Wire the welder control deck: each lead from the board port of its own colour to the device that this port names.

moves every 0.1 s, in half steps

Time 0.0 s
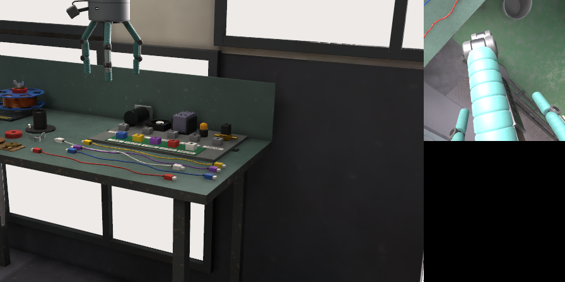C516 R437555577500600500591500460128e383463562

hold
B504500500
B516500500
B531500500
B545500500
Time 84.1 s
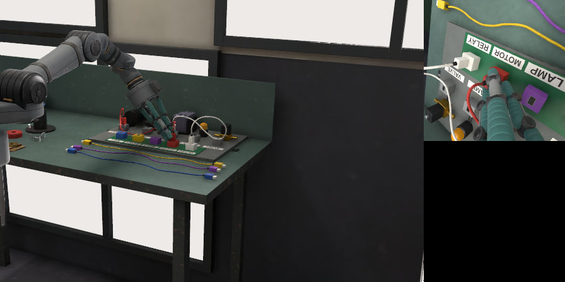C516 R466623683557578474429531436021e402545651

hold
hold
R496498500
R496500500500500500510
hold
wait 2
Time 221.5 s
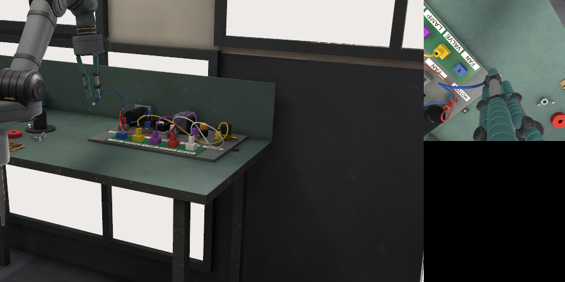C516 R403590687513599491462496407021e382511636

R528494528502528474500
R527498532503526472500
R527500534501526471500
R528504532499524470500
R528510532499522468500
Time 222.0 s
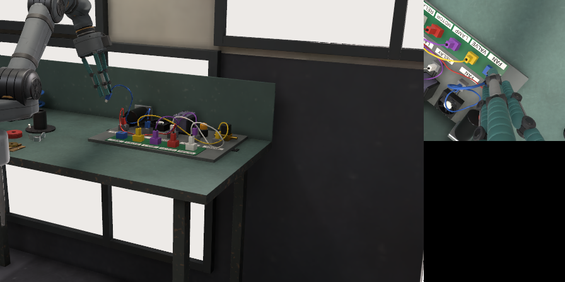C516 R411589695534593485441509420021e377517648

R526516533499522468500
R522524532499520468500
R519536528499518468500
R516556522499514470500
R511570517500510473500
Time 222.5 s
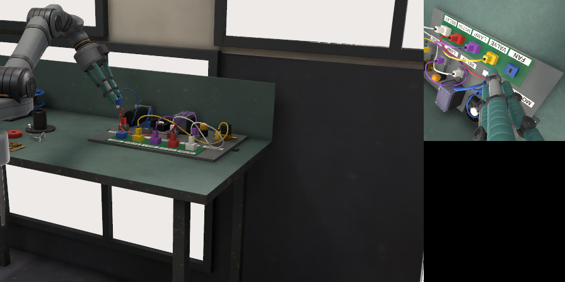C516 R416598703556579475432526431021e370531663

R507574513501506485500
R504568506
R504554502
R502540501
R501526503
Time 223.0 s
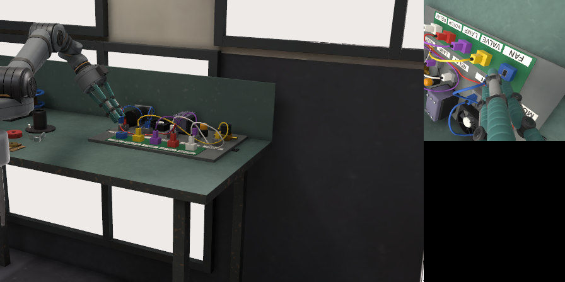C516 R418614704560575474432531433021e369541667

R501518503
R500510500
hold
hold
hold
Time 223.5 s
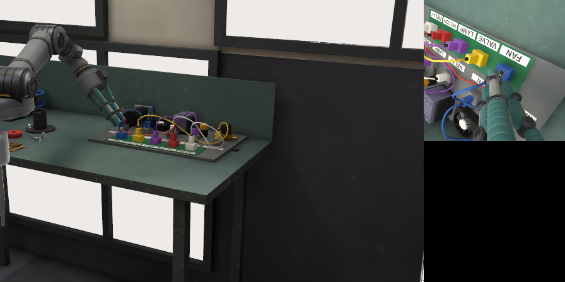C516 R418617704560576474432531433021e369543668

R497504501501504498500
R497510501501506498500
R499510497
R505508494
R506506492e509508496
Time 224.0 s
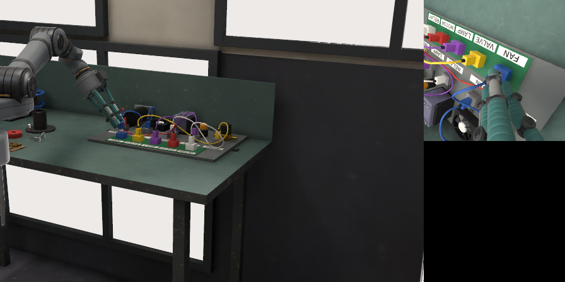C516 R418619704560575473431532435021e369544668

R505508494
R501508498500494500500
R499506502500490500500
R496504503
R495504504499502502500
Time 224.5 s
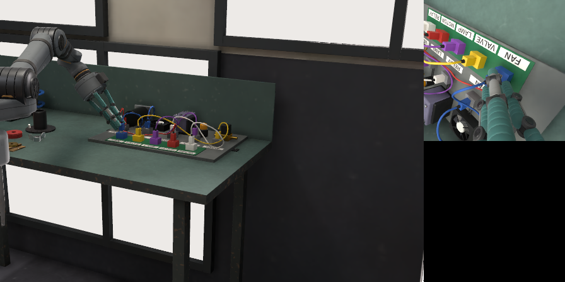C516 R418620703562575476434532432021e370544666

R496506503499510502500
R495506502500516500500
R497506501502512501500
R500506500
R498508499501496503500
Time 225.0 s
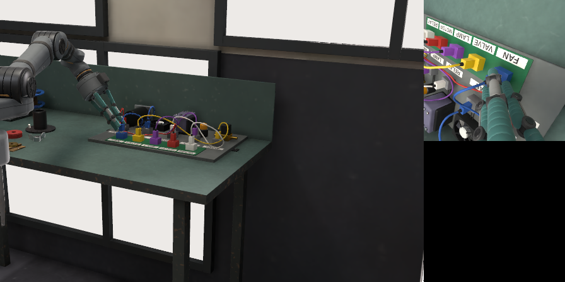C516 R418620704560575470429533438021e370548669

R497510501499492502500
R497510501499494502500
hold
hold
R499516502
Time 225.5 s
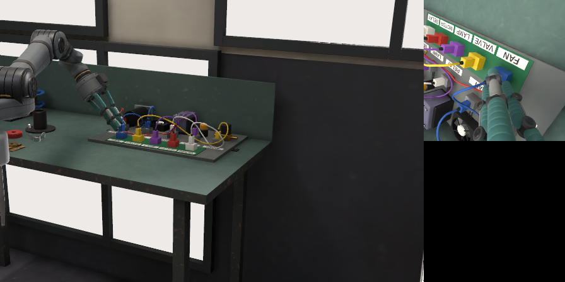C516 R418621703561574473431533435021e370547668

R499522502
R500524500501496503500
R500522500501492503500
R500524500500502504500
R501524503499512506500
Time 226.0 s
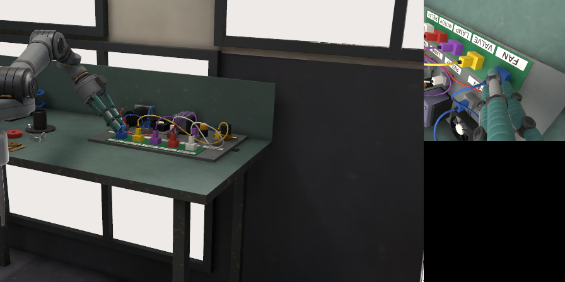C516 R418622703562574474433534434021e369548668

R499526502499504506500
R500526500499490506500
R500526500499494506500
R501522503499506506500
R501512503
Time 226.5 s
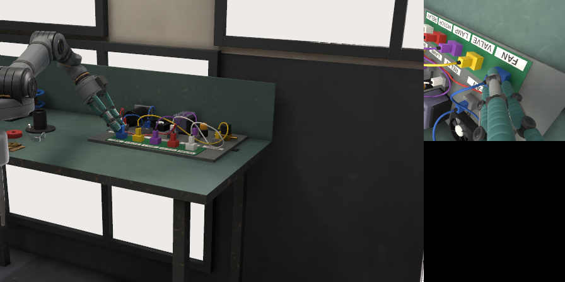C516 R418622703562574473432533434021e369549669

R500502500
R500496500500498504500
R500492500
R499492502
hold
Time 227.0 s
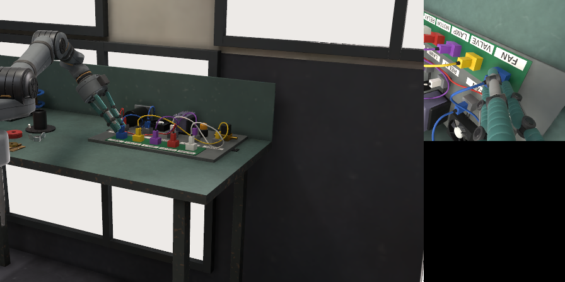C516 R418622703560575472431531435021e370547668

R499492502
hold
hold
R499496502
R500500500501500498510
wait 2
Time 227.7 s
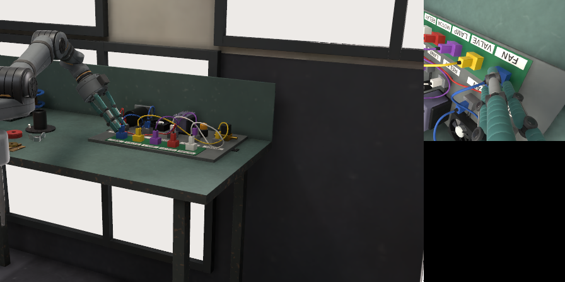C516 R418622704560575473431532435029e370547669

hold
R497500501
R489488503
R478474509
R468454510
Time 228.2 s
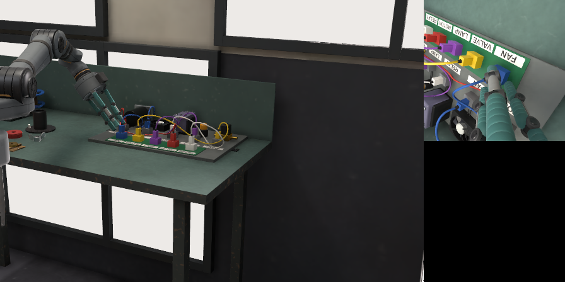C516 R416619705560575472431532435031e368546669

R464436509
R468420501
R475412492
R484412483
R490420479
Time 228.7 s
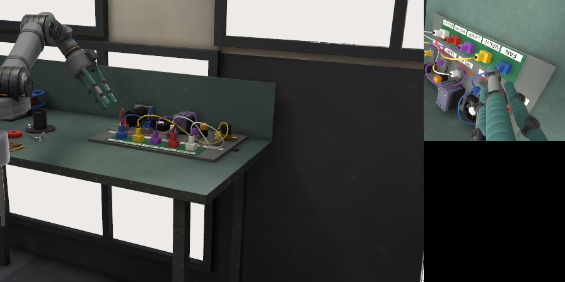C516 R409600705560575473431532435031e363533666

R495436484
R497452489
R498474495
hold
hold
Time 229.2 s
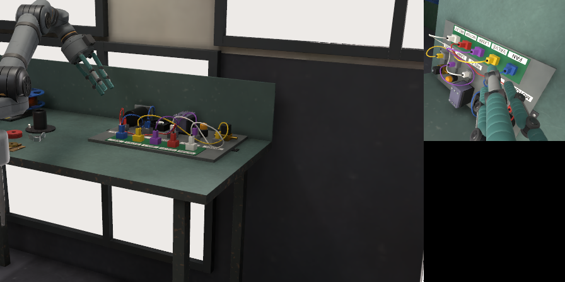C516 R408587702560575473431532435031e362527663

R500502500
hold
hold
hold
hold
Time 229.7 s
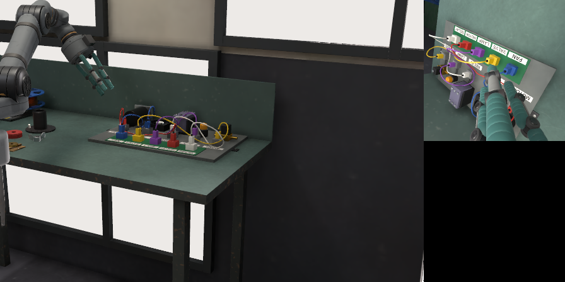C516 R408587702560575472431532435031e361527663

hold
hold
hold
hold
hold
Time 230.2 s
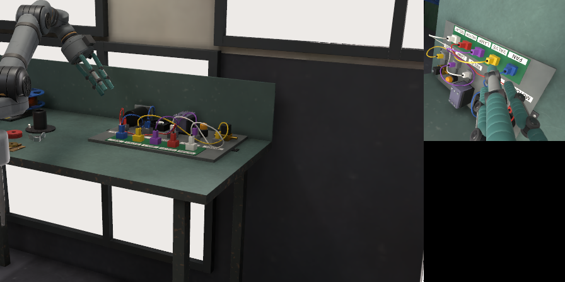C516 R408587702560575472431532435031e361527663

done
